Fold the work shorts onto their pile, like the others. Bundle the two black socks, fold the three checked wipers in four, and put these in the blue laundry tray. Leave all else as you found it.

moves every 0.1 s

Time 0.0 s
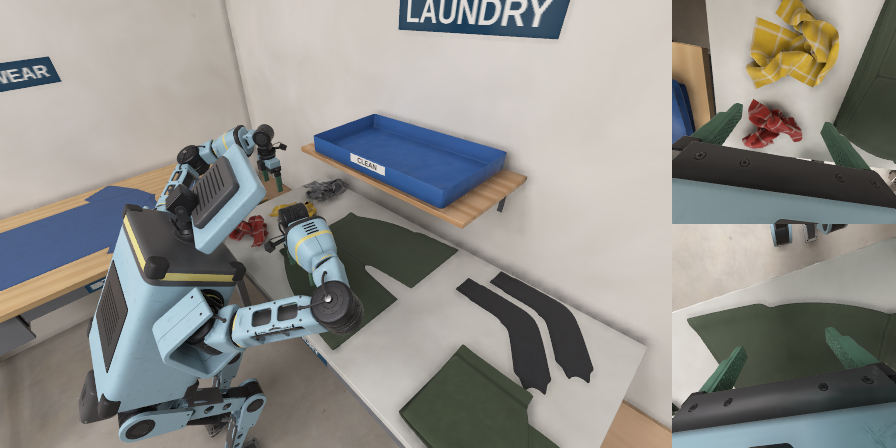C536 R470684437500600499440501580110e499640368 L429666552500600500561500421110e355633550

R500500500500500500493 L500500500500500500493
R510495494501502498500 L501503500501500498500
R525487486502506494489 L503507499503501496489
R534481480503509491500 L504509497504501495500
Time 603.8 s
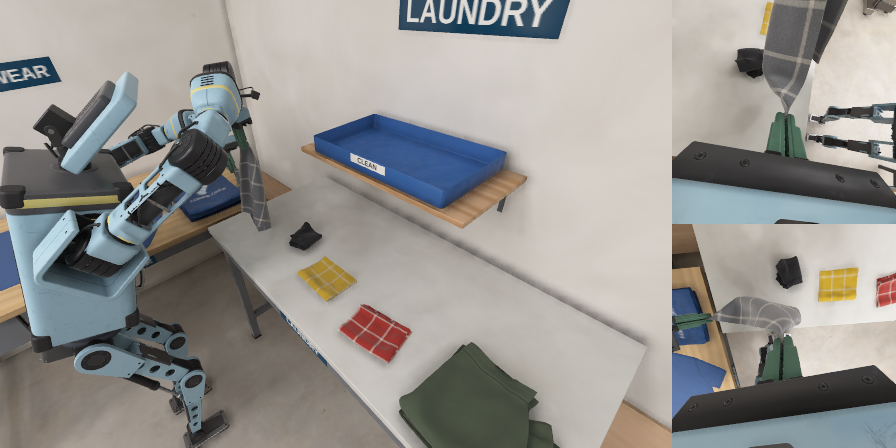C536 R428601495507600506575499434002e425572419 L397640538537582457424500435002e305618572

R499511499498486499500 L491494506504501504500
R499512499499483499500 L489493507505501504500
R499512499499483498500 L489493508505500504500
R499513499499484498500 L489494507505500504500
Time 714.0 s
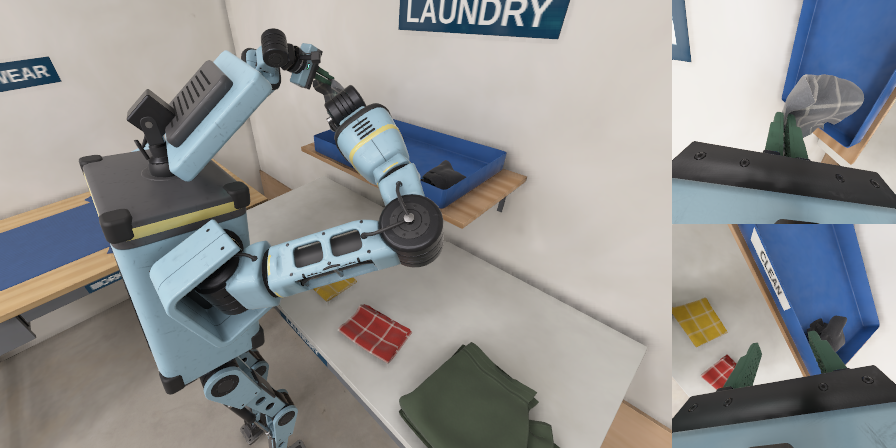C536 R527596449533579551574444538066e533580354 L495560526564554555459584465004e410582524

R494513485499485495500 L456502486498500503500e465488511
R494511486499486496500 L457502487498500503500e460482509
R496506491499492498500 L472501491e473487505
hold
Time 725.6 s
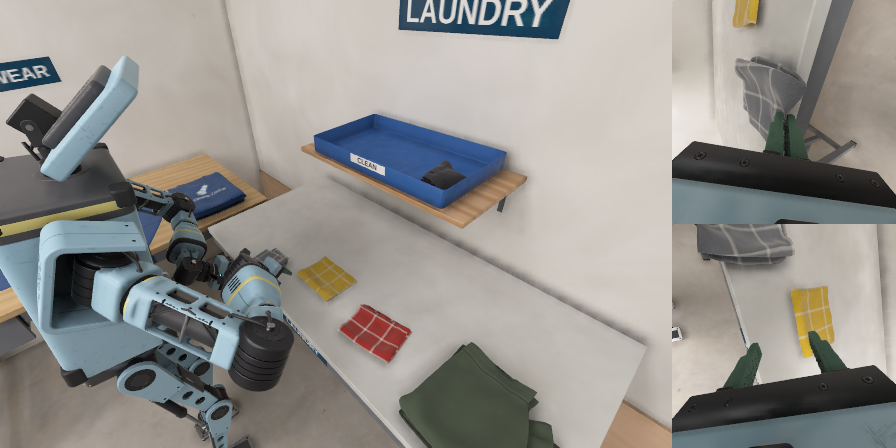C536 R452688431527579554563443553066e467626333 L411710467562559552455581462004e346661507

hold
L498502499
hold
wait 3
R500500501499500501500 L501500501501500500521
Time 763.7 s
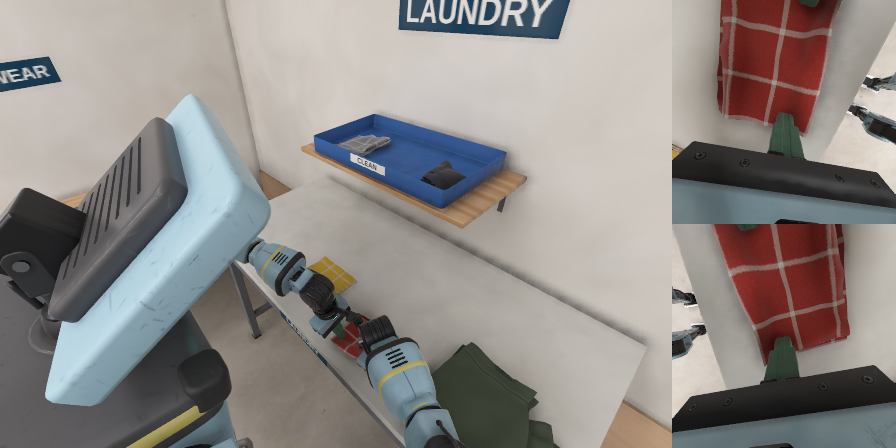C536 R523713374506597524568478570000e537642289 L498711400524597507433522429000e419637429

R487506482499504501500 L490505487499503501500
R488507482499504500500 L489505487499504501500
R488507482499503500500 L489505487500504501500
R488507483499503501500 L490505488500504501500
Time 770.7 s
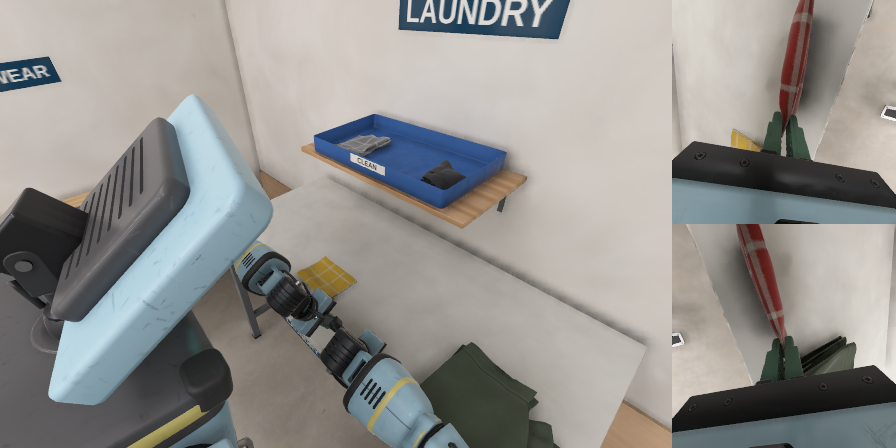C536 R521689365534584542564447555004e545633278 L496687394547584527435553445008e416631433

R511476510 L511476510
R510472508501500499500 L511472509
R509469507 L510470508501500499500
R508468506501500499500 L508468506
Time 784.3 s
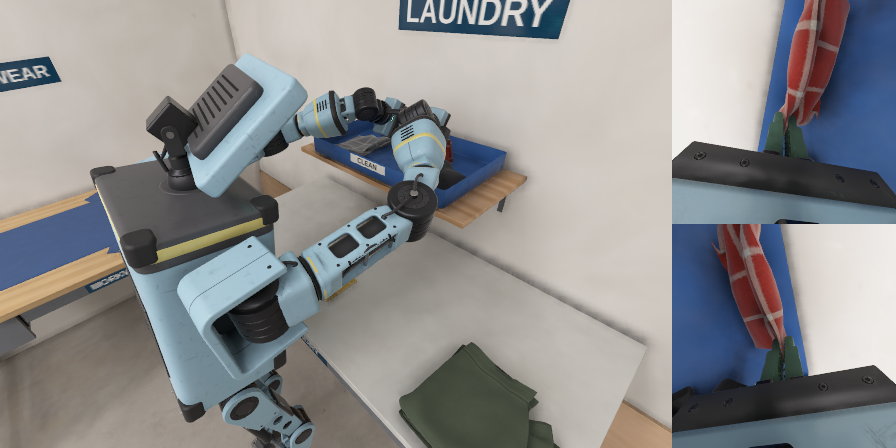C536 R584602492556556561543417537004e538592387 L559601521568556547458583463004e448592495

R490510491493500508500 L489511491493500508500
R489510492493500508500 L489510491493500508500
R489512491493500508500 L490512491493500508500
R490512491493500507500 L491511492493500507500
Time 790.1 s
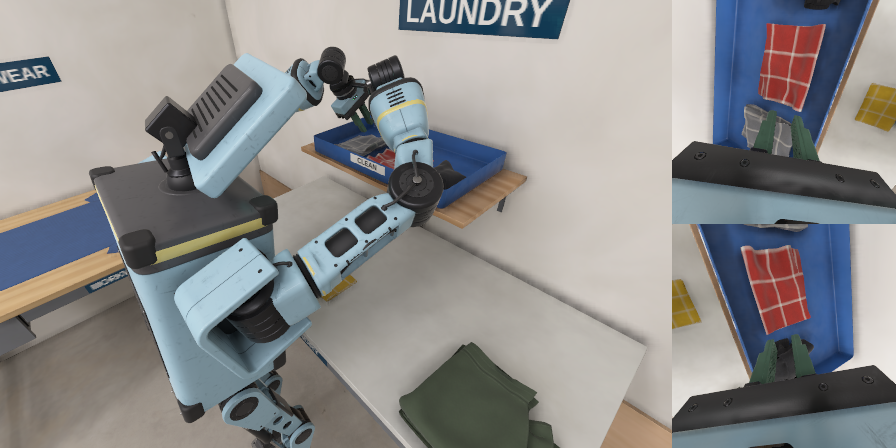C536 R549591472530586541565450557022e538579382 L524589501544586525435550443022e436581503

hold
hold
hold
L499499499
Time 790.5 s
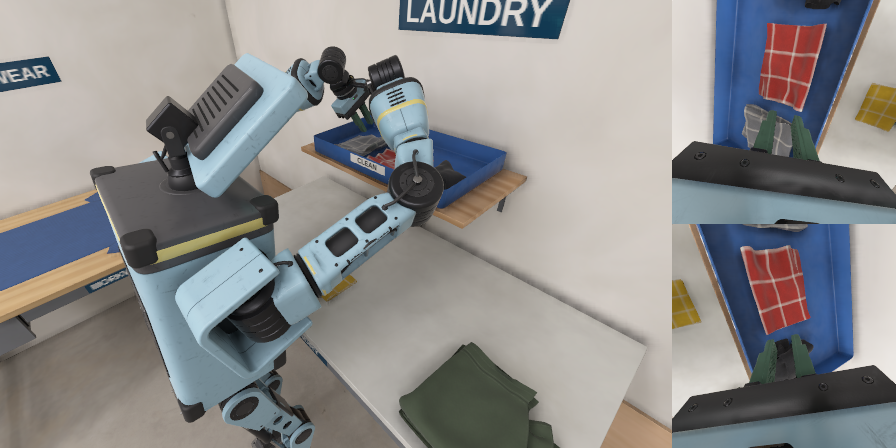C536 R549591472530586541565450557022e538579382 L524589501544586525435550443022e436581503

R500500500
R500500500
hold
hold
B499500500
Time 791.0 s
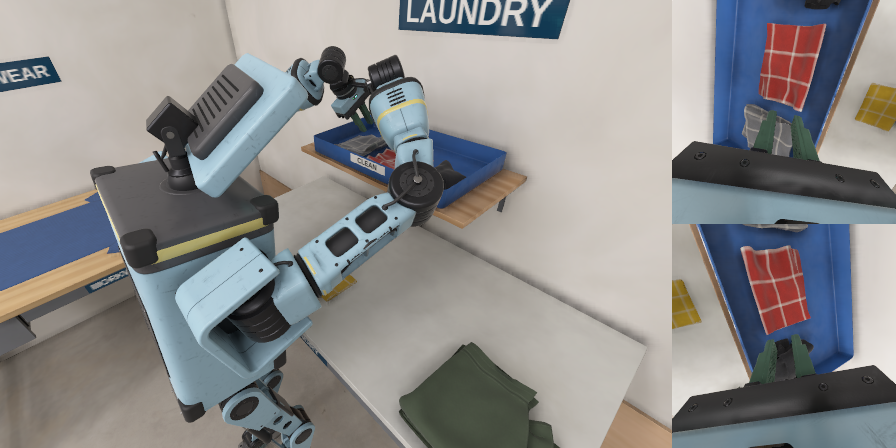C536 R549591472530586541565450557022e538579382 L524589501544586525435549443022e436581503

B493502500
L500500499 B482506500
B469511500
B458515500
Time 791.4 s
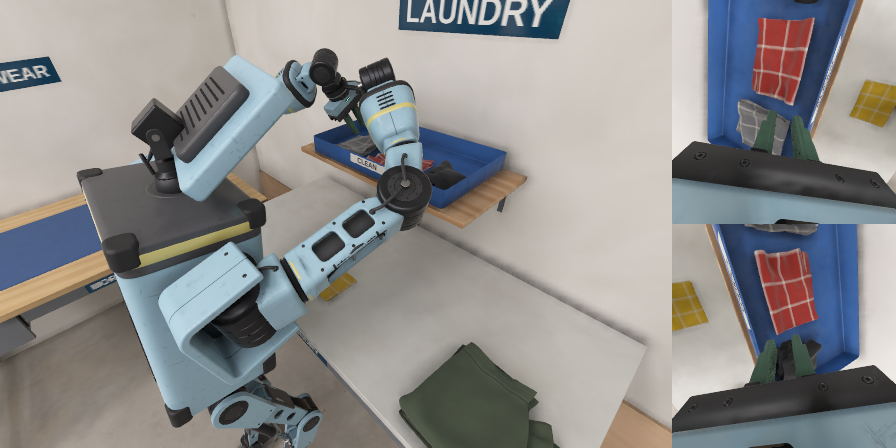C536 R541591469530586541566451557022e530579379 L516589498543587525435549442022e429581500

L494497498 B449518501
B444519501
B442520500
B443520500
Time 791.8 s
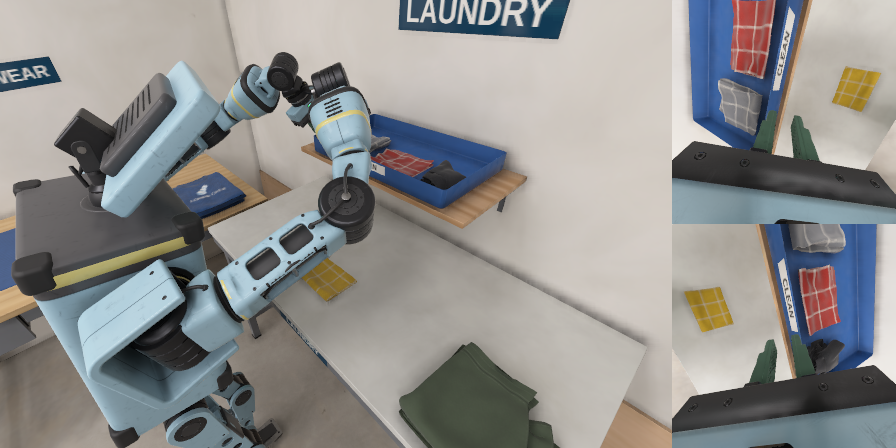C536 R518591460530586541565450557022e507579371 L493589489544586525435549442022e405581491

B447518500
B454515501
B463513500
B474509500
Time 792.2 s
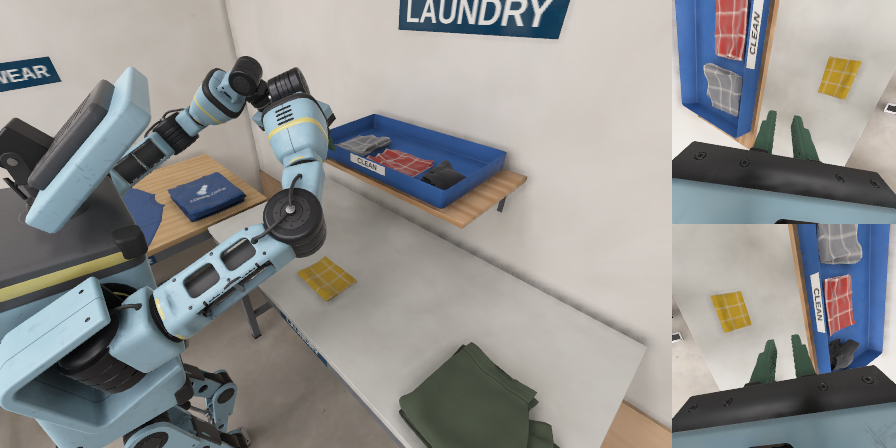C536 R496590452531586541565450557022e486579363 L470588481544586525435550442022e384581483

B487504500
hold
hold
hold
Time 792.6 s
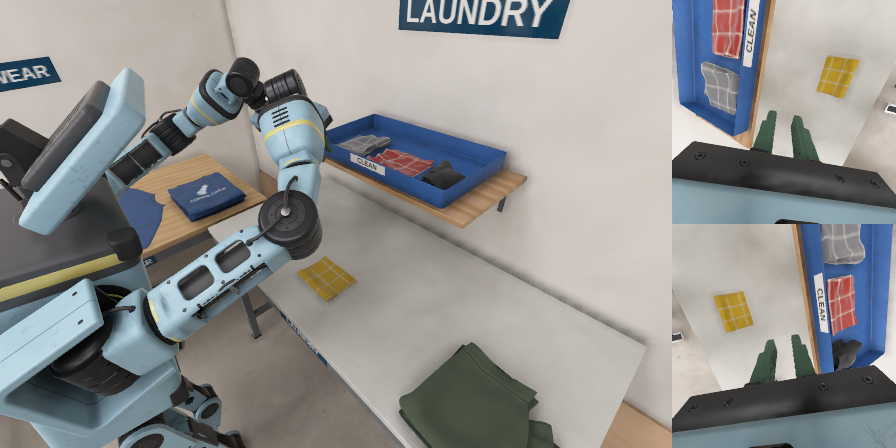C536 R495591452530586541565450557022e483579362 L470589481544587525435549442022e381581482

hold
hold
hold
hold
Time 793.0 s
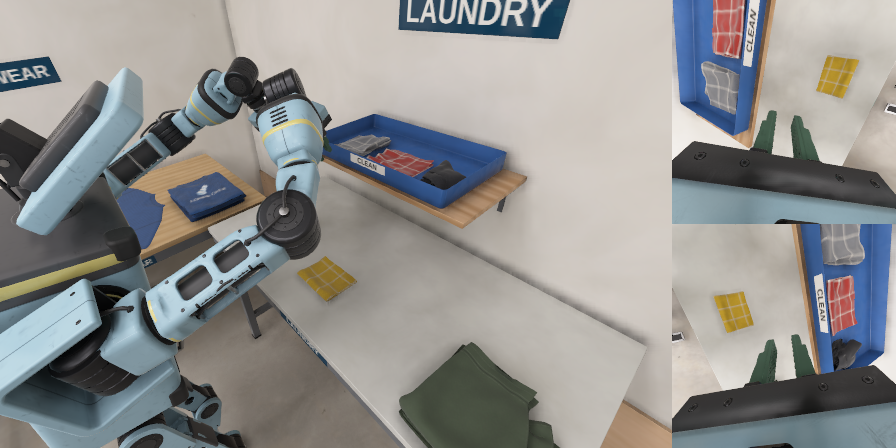C536 R494590451530586541565450557022e483579362 L469588480544586525435550442022e381581482

hold
hold
R499503499500500500496 L499503499500500500496
R498521497499500501500 L498522497499500501500
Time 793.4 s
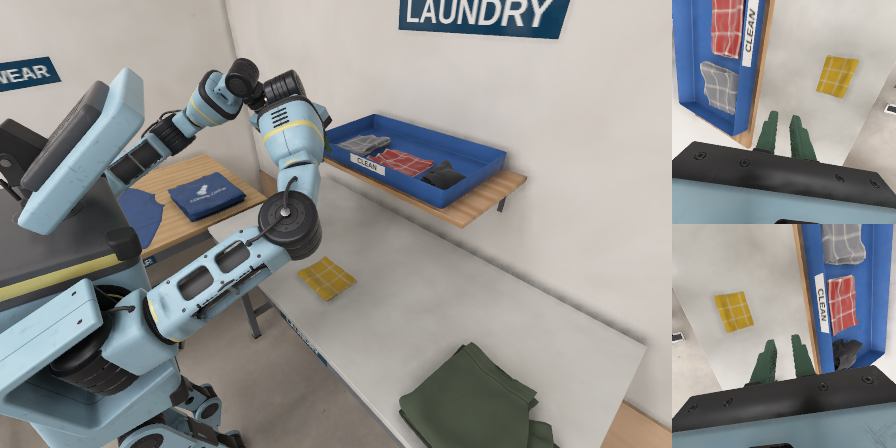C536 R494592451530586541565450557022e483580362 L469590480544586525435549442018e381581482

R498542495497500503491 L497542495497500503495
R499551494496500504500 L498551495496501504500
R498549494497500504488 L498550495497501503497
R497548494497501504500 L496549494497500503500
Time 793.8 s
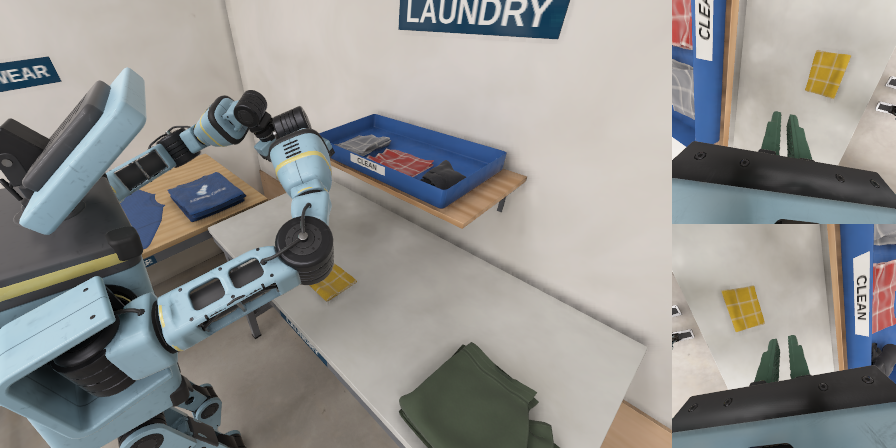C536 R493614449525590537568457559010e488591358 L468612478539590520432543441010e379593486

R496548494497501504494 L496548493496501504500
R497548494497500503500 L497548494496501504500e495522504
R498548495497500504495 L498549495497501503490
R499547495497500504500 L499547495497501503500
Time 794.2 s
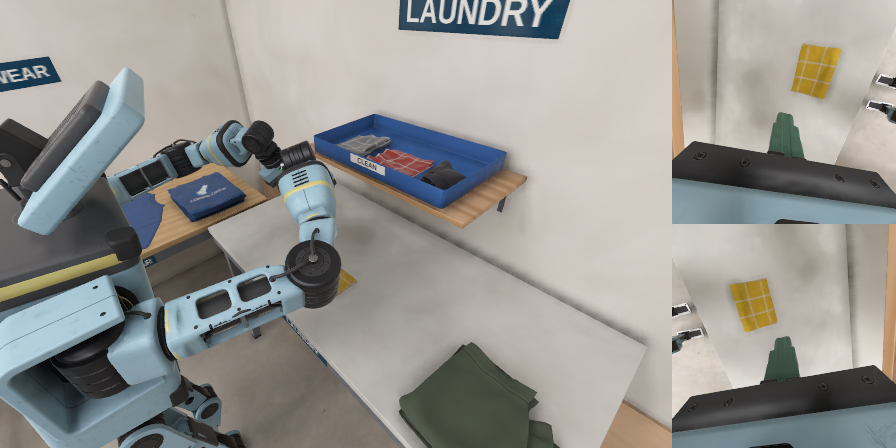C536 R492635446520592532571463560000e491602355 L467633475535592515429537440000e377604488

R498546495497500503500 L499547495496500503500
R498545495497500503500 L498546495497500503500
R499545496497500503500 L498545496498500503500
R499545497498500503500 L499545496498500502500
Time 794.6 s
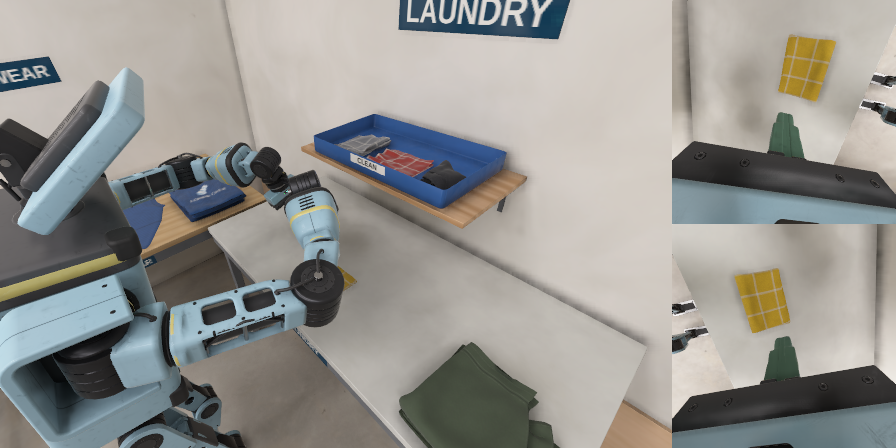C536 R491655444516595528572469562000e491612353 L466654473530595512428531438000e377614488

R499545497498500502500 L500545495497500502500
R499544496498500502500 L500544495e499519497
R499543497499500502500 L500543496498501501500e499517496
R499543497499500502500 L500543496498501502500
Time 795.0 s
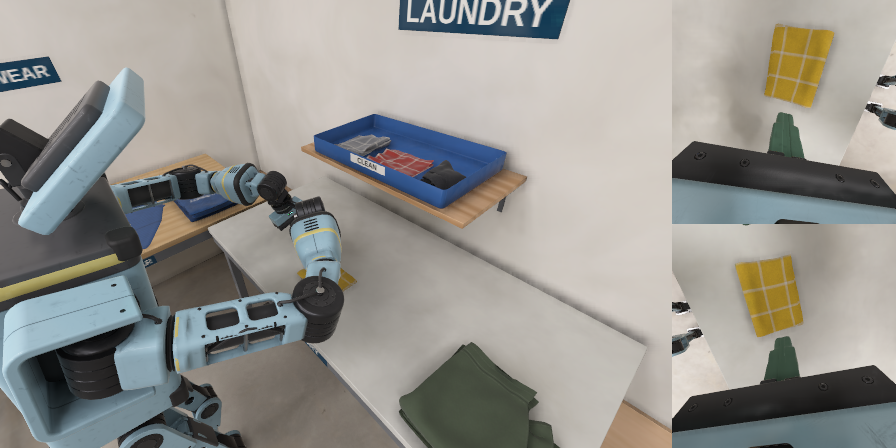C536 R490674442513596526573473563000e490621352 L466673472528596508427527438000e376623486

R500542497499500502500 L500542496498500502500
R500543497498500502500 L500543496498500502500
R500542498498500502500 L501542497498500502500
R499541498499500502500 L501541496498500502500
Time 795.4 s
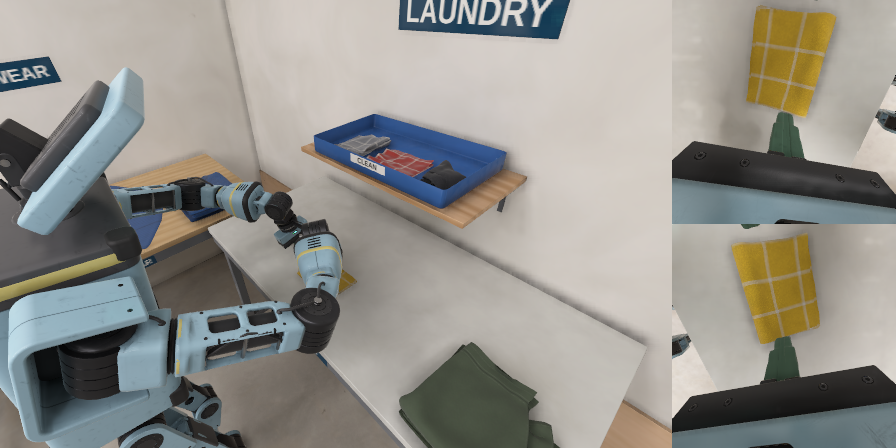C536 R490693441510597523574477563000e487630352 L466692470525597505426522437000e377632482

R500538498499501502500 L501537497498500501500
R500523499 L501522498
L500507499500500500500
R500500500
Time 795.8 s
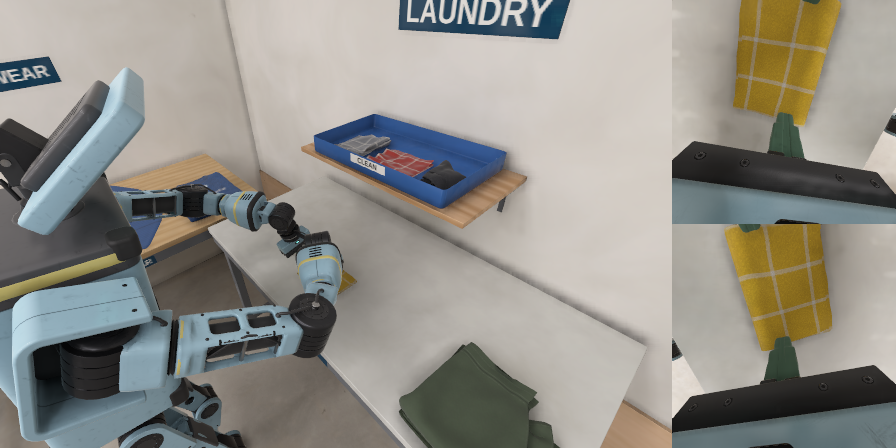C536 R490701441509597523575479563000e485634353 L466700469524597504425521437000e378637479

hold
hold
hold
L501500501
R501500501 L501500502
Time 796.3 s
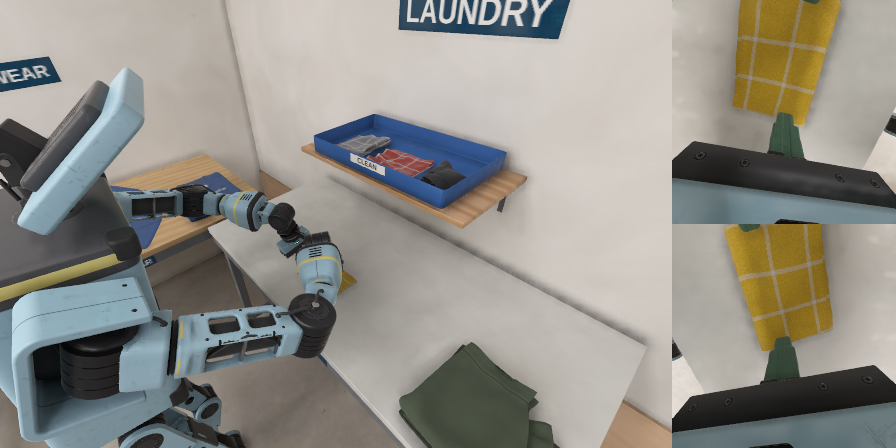C536 R490702441508597523575479563000e485635353 L466700469524597504425521437000e378637479

hold
hold
hold
R499506500 L500506500
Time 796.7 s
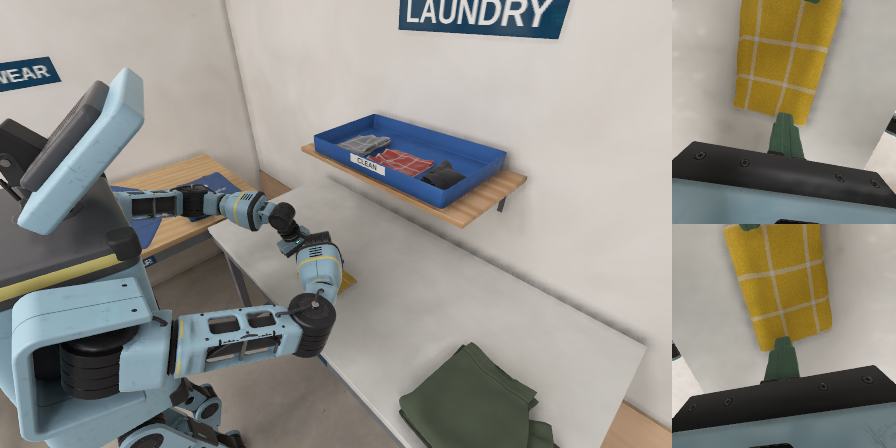C536 R490702441509597523575479563000e485635353 L467700470524597504425521437000e378637479

R499512500500500501500 L500513500
R499516500 L499516500
R499514501 L500514501
R498514501 L500514501
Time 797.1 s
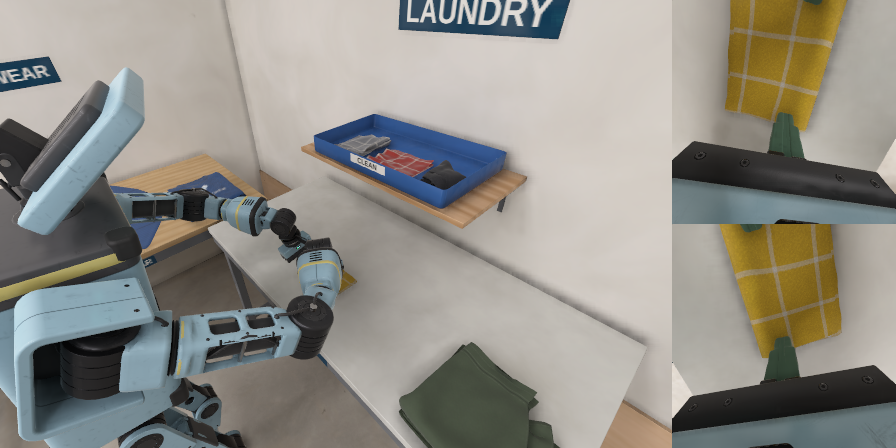C536 R489708441508597523575479563000e483637354 L467707470524597504425521437000e378639478

R498514501 L499514501
R499509500 L499508500
hold
L500500500
hold
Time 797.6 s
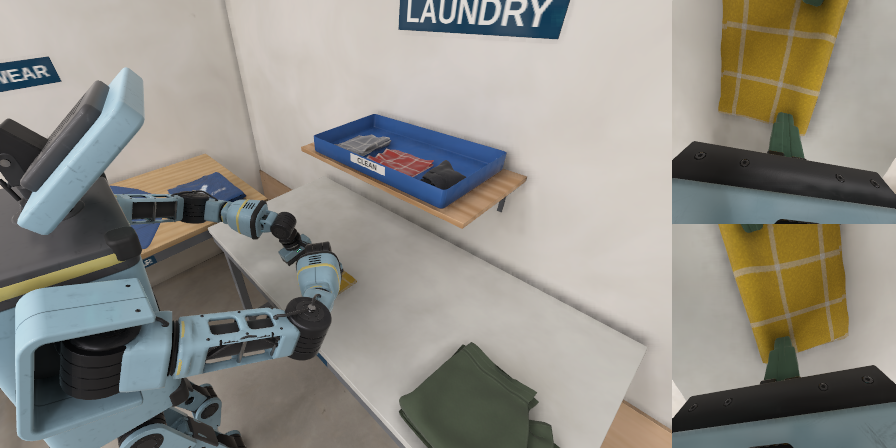C536 R489711441508597523575479563000e482639354 L466710470524597504425521437000e378641477

hold
L500501500
R501501500
R501502501 L500502500
R500502501 L501502501
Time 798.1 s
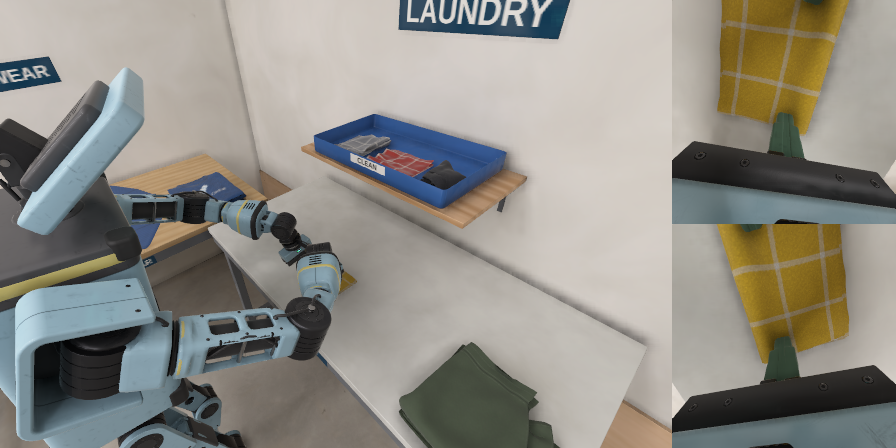C536 R489712441508597523575479563000e482639354 L466710470524597504425521437000e379641476

hold
R500502500 L501501500
hold
R500502501 L500502499
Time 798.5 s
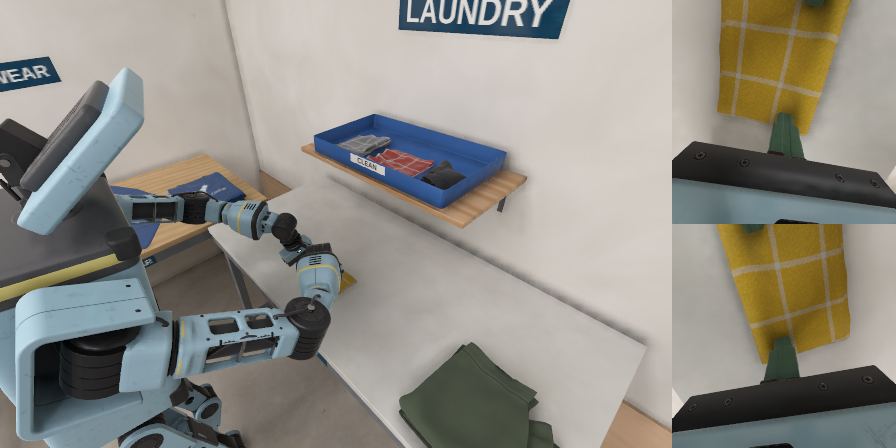C536 R489712441508597523575479563000e481639355 L467711470524597504425521437000e379641476

hold
R500501500
L500501500
hold
R499501499
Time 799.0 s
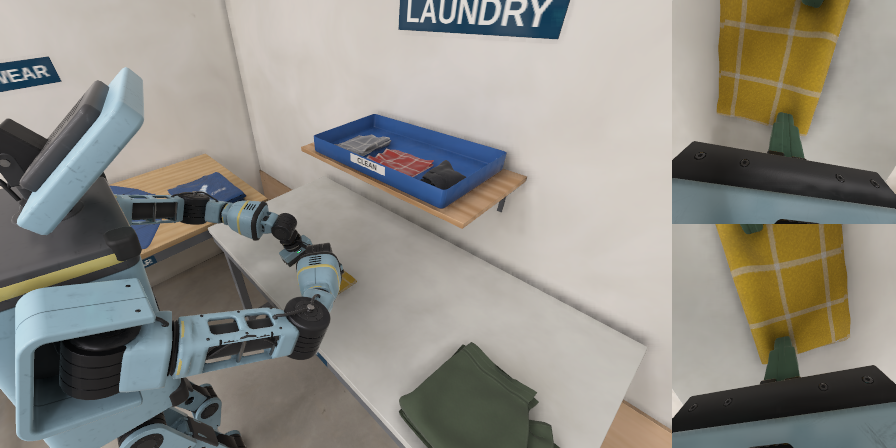C536 R489713441508597523575479563000e481639355 L467711470524597504425521437000e379641476

R496501497 L496501497
R493502494 L493502493
R490502491 L490502491
R489503489 L488503490
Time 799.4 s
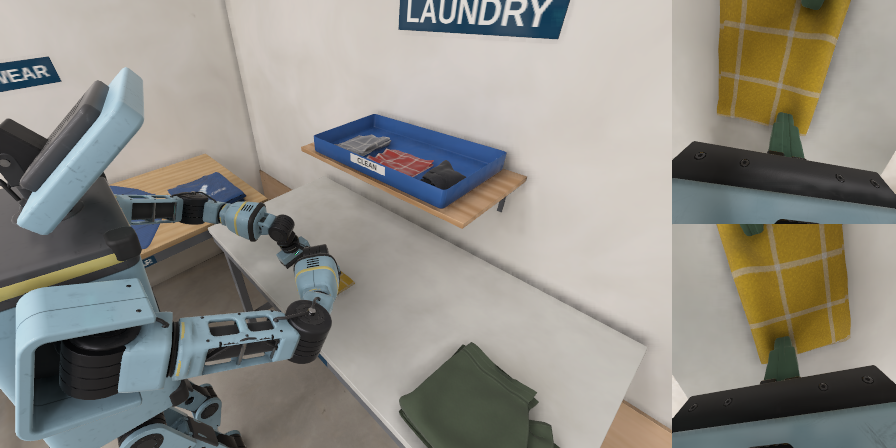C536 R486713439508597523575479563000e482640352 L464711468524597504425521437000e377642477

R487504488 L486504489
R485504487 L485504488
R485505486 L484505486
R484506485 L483505485
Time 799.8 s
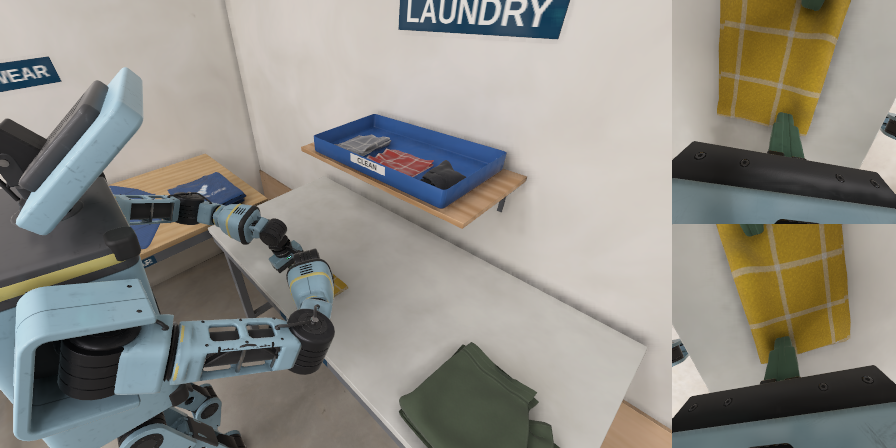C536 R480713434508597524575479563000e484641348 L458711462524597504425522437000e372644479

R484506484 L482506485
R483506484 L481506485
R483507484 L481506485
R483507483 L482507486
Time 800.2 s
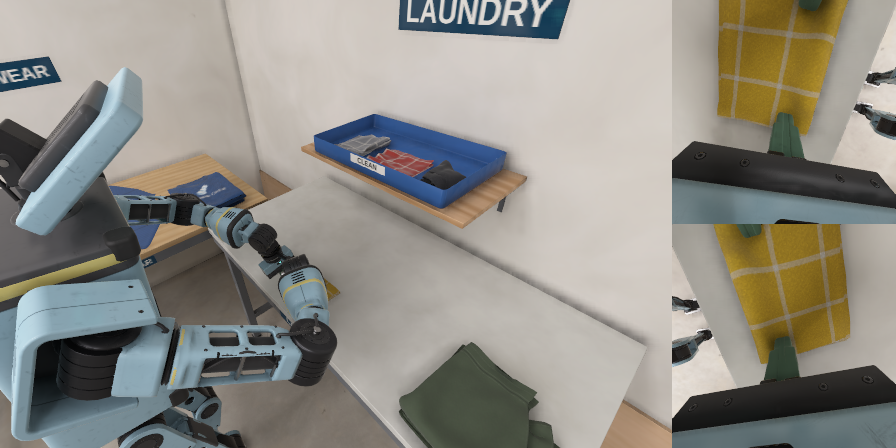C536 R473713429508597524575478563000e485642343 L451711456525597504426522437000e367645481

R483507483498500501500 L482507486
R484507484 L483506486
R485507486 L484506488
R487507487 L485506489
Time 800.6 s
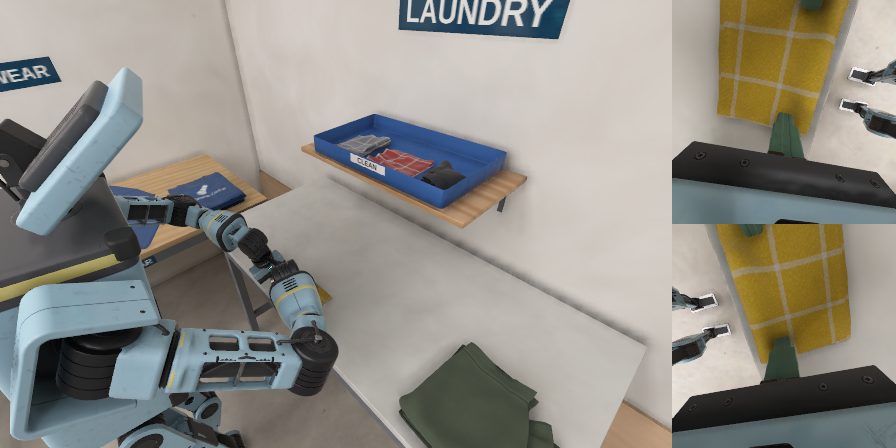C536 R466713423508597523575479563000e485644339 L444711451525597505426522437000e363647482

R489506488 L487506490
R490506489 L489506492
R494506493 L493506495
L496506498
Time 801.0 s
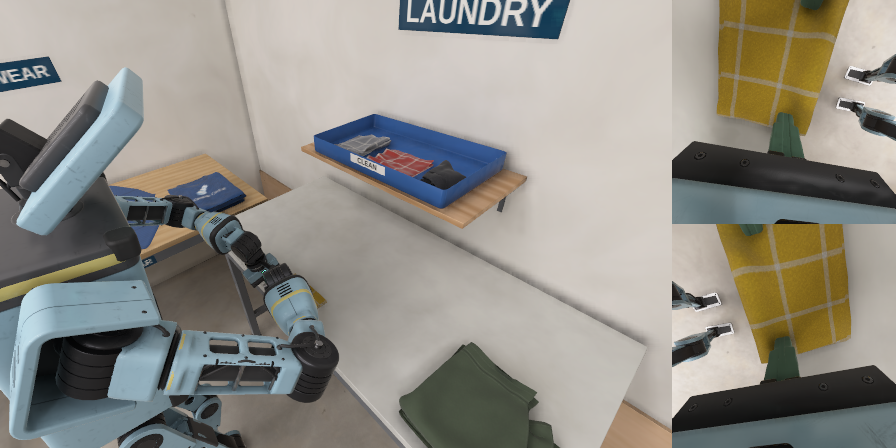C536 R462712420508597523575479563000e485644337 L441711448525597505426522437000e361648482

hold
hold
hold
R499505497 L497504499
R498504497 L495504498
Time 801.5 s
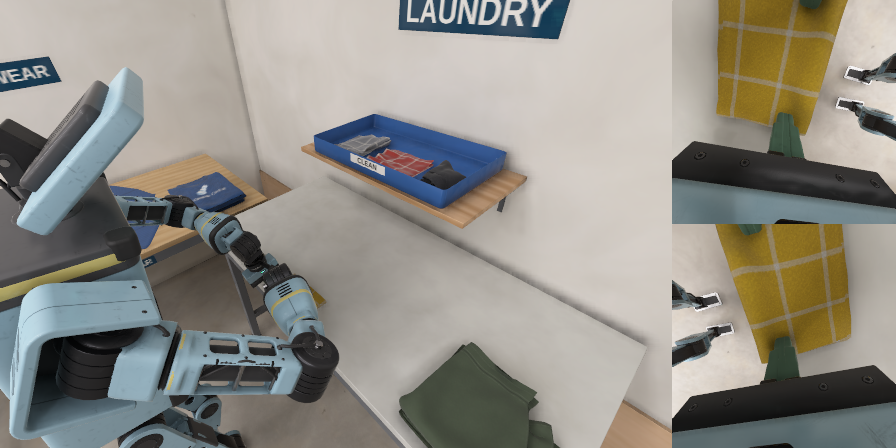C536 R462712419508597523575479563000e485644337 L440711447525597504425522437000e360648482

R498504497 L495504497
R499503497 L496503498
L498502499
hold
hold
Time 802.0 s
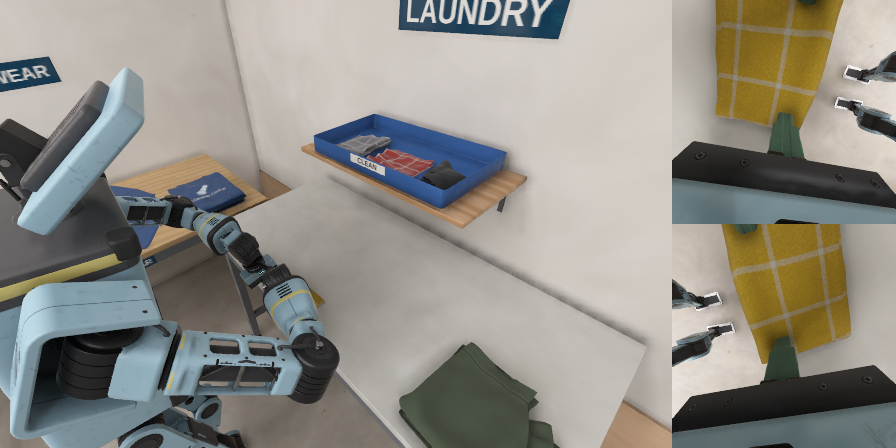C536 R462712419507597523575479563000e486644336 L439711446524597504425521437000e360648482

R499493499 L500492500
R499484498500499499523 L499483500500500500523
R497483495503499494500 L496482498504499496500
R494490490507500490540 L491488495509499493540
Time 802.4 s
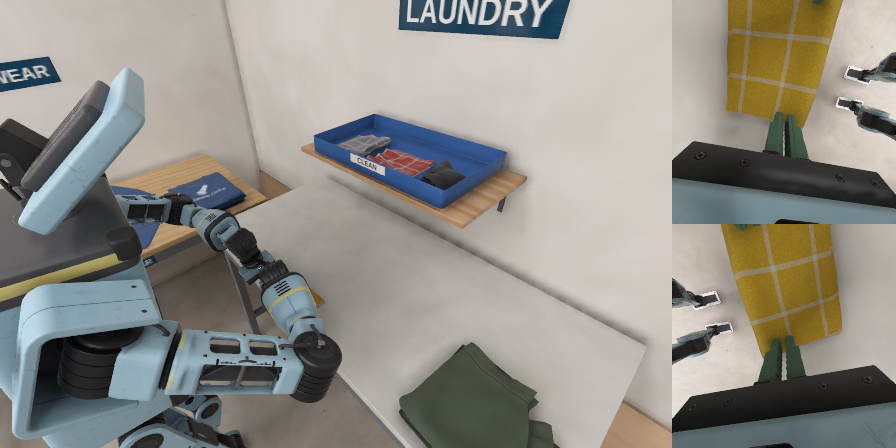C536 R461707418511596525573476563015e487643335 L438706446526596507426525437012e359646484

R490497487509500488533 L487495492511499490536
R489502488510500487535 L488501490511499489538
R492511492509500489500 L492510493510499490500
R498518497508500491508 L497518498508500491511
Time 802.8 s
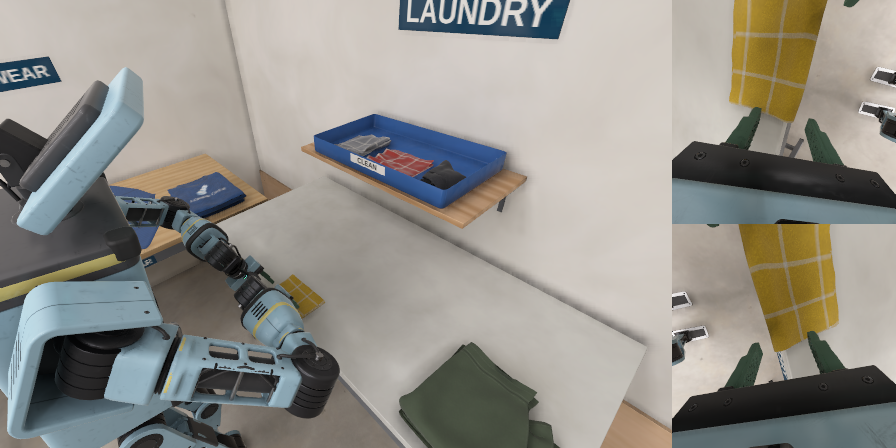C536 R457707413528588538567454558064e485647330 L433706443541589522433546442064e354650482

R503522503505500494500 L503522502505500494500
R506522506e498502506 L506521506502500497500
R505514504501500499500e502496507 L505514504
hold
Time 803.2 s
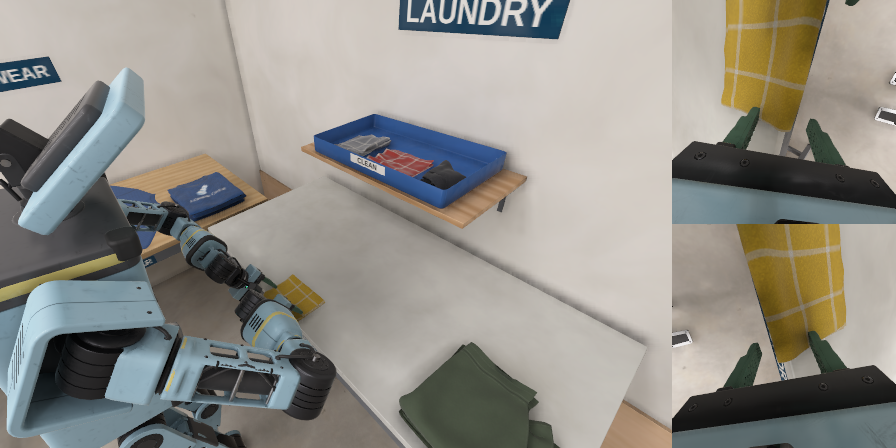C536 R459715415533585542564447556066e484649331 L435714444546585526436552444066e353654480

hold
L499500500
R500501500
hold
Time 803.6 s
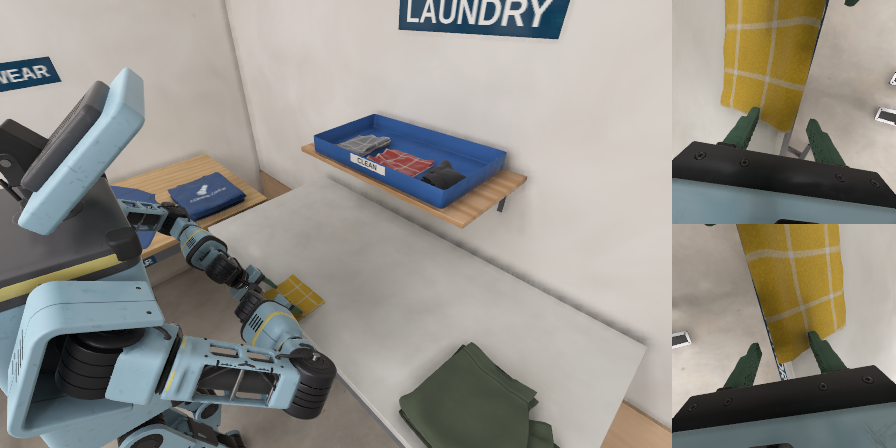C536 R459715415533584542564447556066e484649331 L435714444546585526436552444066e353654480

L500501500
hold
hold
R501501501500500500497 L501501500500500500497
R501500501 L502501501500500500494
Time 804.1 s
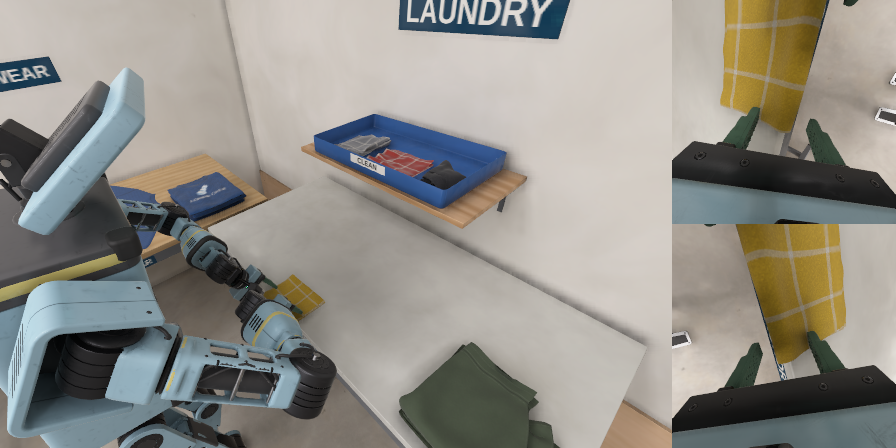C536 R459715415533584542564447556063e484649331 L435714444546585526436552444065e353654480

R502499502500500500497 L502500502
R502499502500500500489 L502499502500500500492
R502499501 L501499502
R501499500500500500490 L501499501500500500490
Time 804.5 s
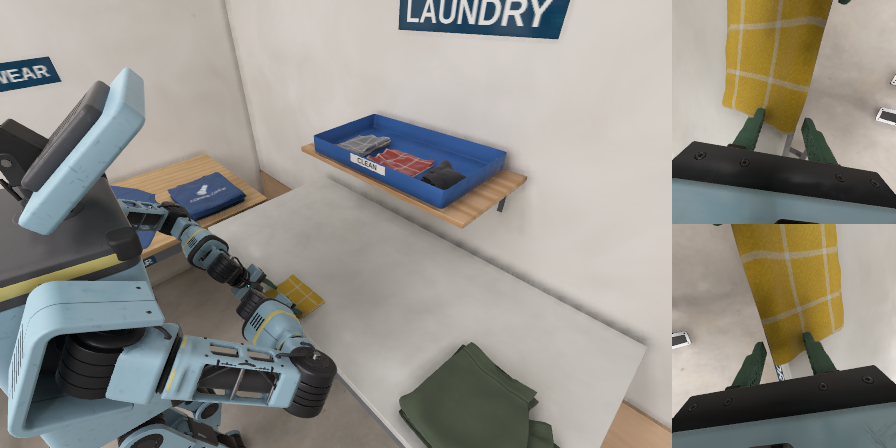C536 R460715415533584542564447556052e484648332 L436714445546585526436552444052e353654480

R500499500 L500498500
R499498499500500500488 L499498499500500500488
R499497499 L498497498
R498498498500500500490 L498497498500500500490
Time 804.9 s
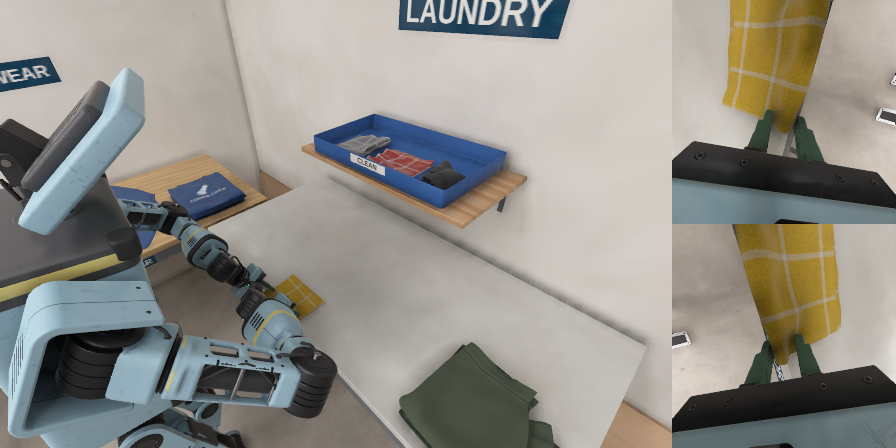C536 R460714415533584542564447556030e484648331 L436713445546585526436553444030e353654481

R496498497500500500490 L497497497500500500490
R495498496499500500497 L496498496500500500497
R497498497 L496499497
hold
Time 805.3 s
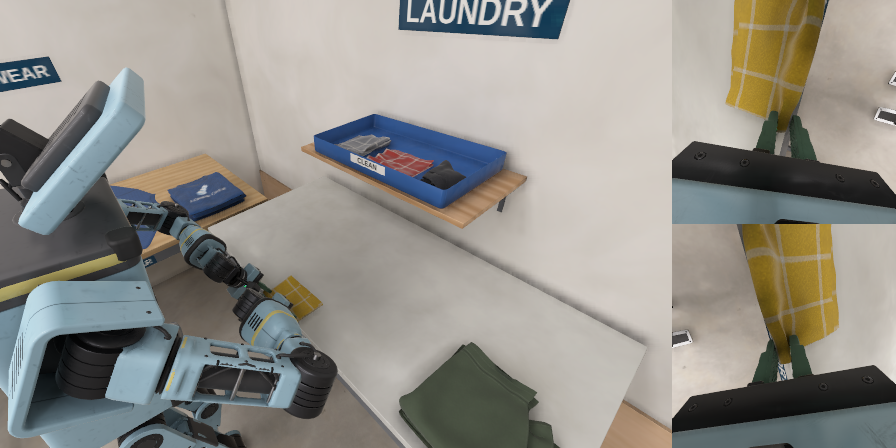C536 R458713414533585542564447556017e484648331 L434711444547585526436553444018e353654481

hold
R500500500500500501491 L501500500500500500491
R500500500500500501491 L500500500500500500491
R500500500500500500493 L500500500500500500492
